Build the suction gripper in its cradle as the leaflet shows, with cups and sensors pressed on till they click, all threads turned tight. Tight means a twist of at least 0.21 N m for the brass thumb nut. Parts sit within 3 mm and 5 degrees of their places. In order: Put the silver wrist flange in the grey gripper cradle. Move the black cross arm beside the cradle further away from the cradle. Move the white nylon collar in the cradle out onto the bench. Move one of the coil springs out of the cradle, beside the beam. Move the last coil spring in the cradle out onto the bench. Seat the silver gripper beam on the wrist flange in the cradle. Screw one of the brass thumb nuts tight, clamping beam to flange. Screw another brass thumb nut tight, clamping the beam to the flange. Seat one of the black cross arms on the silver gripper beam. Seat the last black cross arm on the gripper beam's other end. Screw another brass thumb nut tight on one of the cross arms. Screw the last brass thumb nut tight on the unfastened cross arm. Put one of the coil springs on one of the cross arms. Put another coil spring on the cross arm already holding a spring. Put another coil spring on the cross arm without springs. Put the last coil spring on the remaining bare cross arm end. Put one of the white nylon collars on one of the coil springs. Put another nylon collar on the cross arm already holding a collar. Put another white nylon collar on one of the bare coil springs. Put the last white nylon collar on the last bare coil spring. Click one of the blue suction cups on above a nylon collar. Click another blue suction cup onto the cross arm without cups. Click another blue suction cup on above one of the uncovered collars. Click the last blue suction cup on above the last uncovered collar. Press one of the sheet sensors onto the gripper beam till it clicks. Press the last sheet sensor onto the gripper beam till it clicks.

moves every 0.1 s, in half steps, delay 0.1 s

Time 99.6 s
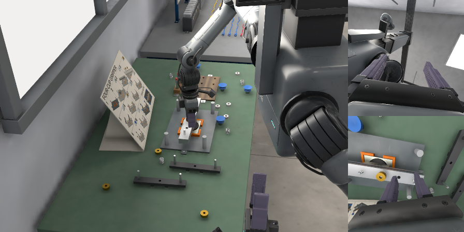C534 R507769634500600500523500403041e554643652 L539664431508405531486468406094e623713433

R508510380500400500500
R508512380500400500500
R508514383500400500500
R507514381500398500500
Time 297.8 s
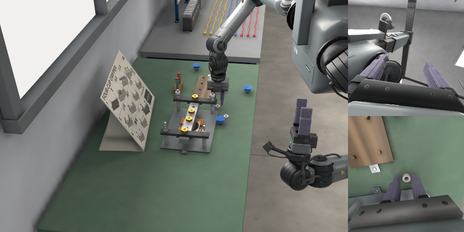C534 R541791706500600500598500480030e585669737 L584673521508405531487468406094e668723523

R501514502
R501526502500500500470
R500520500
hold
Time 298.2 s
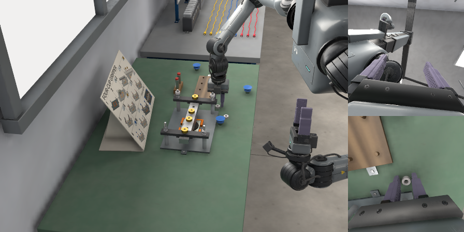C534 R541794707500600500598500480030e584671737 L584673521508405531487468406094e668723523

hold
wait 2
R500500500
hold
hold
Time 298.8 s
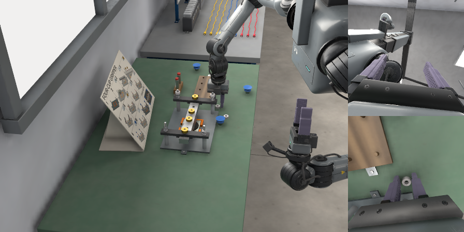C534 R541794707500600500598500480024e584671737 L584673521508405531487468406094e668723523

hold
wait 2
R500470500
R497438500
R483414498500496500500
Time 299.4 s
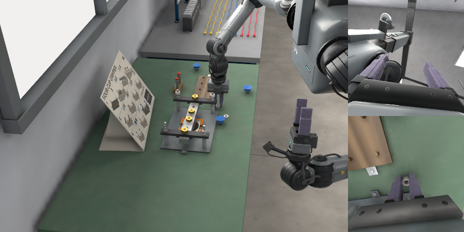C534 R541792706500600500598500480020e585670737 L584673521508405531487468406094e668723523

R462402492499490498500
R435412480500484497500
R411432469502476499500
R396450458500472500500
